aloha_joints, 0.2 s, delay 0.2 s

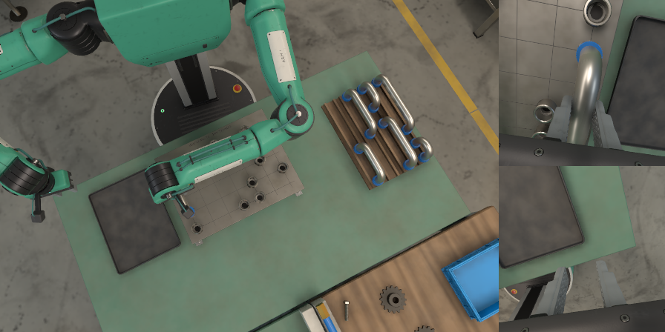R joints 81 85 -78 122 -89 93 -143, 432 -443 1037, -1 0 -100, 0 -100 0, 35. L joints 80 0 -81 84 79 -97 91, 533 -136 1003, -1 0 -100, 15 -99 0, 24. Torso joints 674. Base. Camera 771 20 2081, -23 6 -97, 30 95 -1
[1.400, -0.003, -1.421, 1.464, 1.387, -1.694, 1.592, 0.22, 1.409, 1.484, -1.360, 2.132, -1.553, 1.631, -2.491, 0.32, 0.674, 0.000, 0.000, 0.000]

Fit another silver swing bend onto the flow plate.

[1.401, -0.003, -1.420, 1.466, 1.388, -1.696, 1.593, 0.32, 1.409, 1.485, -1.359, 2.134, -1.553, 1.631, -2.490, 0.32, 0.674, 0.000, 0.000, 0.000]
